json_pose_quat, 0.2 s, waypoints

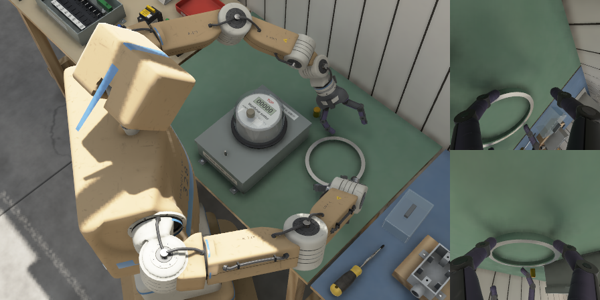R 520 -28 28, 13 51 -85, -97 26 1, 94, tips 0 -56 146, 0 55 146. L 610 149 54, 39 -41 -83, 84 -22 50, 85, tips 0 51 146, 0 -51 147. Base. Camera 128 -659 1439, 6 51 -86, 97 -23 -6
{"right": {"position": [0.520, -0.028, 0.028], "rotation": [0.216, -0.586, 0.763, 0.169], "gripper": 0.094, "thumb": [0.000, -0.056, 0.146], "index": [0.000, 0.055, 0.146]}, "left": {"position": [0.610, 0.149, 0.054], "rotation": [0.291, 0.780, 0.553, 0.041], "gripper": 0.085, "thumb": [0.000, 0.051, 0.146], "index": [0.000, -0.051, 0.147]}, "base": [0.000, 0.000, 0.000]}

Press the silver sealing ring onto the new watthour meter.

{"right": {"position": [0.521, -0.024, 0.016], "rotation": [0.218, -0.587, 0.762, 0.166], "gripper": 0.073, "thumb": [0.000, -0.045, 0.147], "index": [0.000, 0.038, 0.147]}, "left": {"position": [0.609, 0.146, 0.042], "rotation": [0.291, 0.780, 0.552, 0.042]}, "base": [0.001, 0.000, -0.001]}
